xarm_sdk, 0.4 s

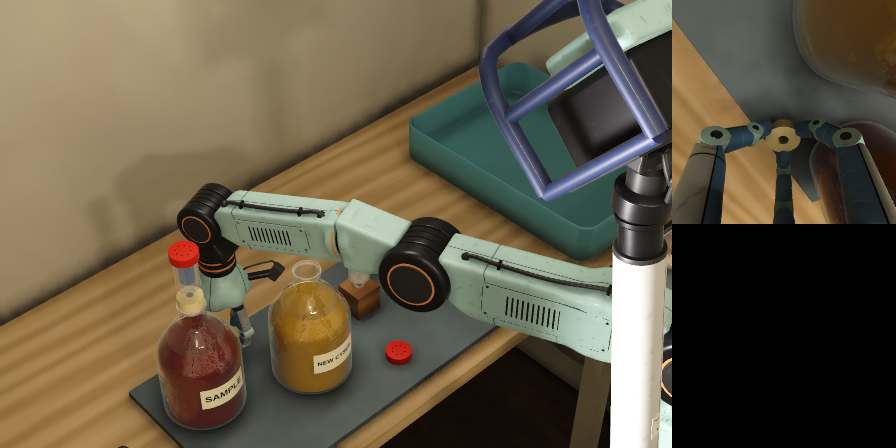R 631 262 824, -4 -2 -100, -50 87 0, 28, tips 0 -23 144, 18 12 144, -19 10 144. Camera -452 972 2145, 57 -50 -65, -67 -74 -2
arm.set_servo_cartesian([631.4, 262.5, 824.0, 179.8, -2.5, -150.0])
arm.set_gripper_position(167)
arm.move_thumb(0.0, -23.0, 144.3)
arm.move_index(18.1, 11.5, 144.2)
arm.move_middle(-18.8, 10.5, 144.1)

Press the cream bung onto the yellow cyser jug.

arm.set_servo_cartesian([628.8, 264.0, 887.1, 179.8, -2.5, -150.0])
arm.set_gripper_position(80)
arm.move_thumb(0.0, 9.2, 124.8)
arm.move_index(-19.1, -11.5, 111.1)
arm.move_middle(18.6, -11.1, 113.0)
